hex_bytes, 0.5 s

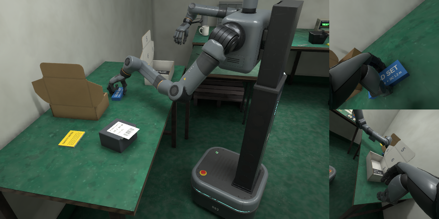R 114 482 1660, -11 99 -13, -67 -17 -73, 31, tips 17 23 123, 26 70 125, 6 71 125, -15 71 121. L -288 642 1208, -2 100 0, 99 2 -12, 47, tips 17 -13 124, 26 -76 124, 6 -76 125, -13 -42 57. Base. Camera 662, -1 54 84, 100 2 0

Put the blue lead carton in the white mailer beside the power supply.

800800800800800800AE38008008008008008008008008008008008007FC81B4BC7FF807A1EA9F800800800800800800800800800800800800800800800
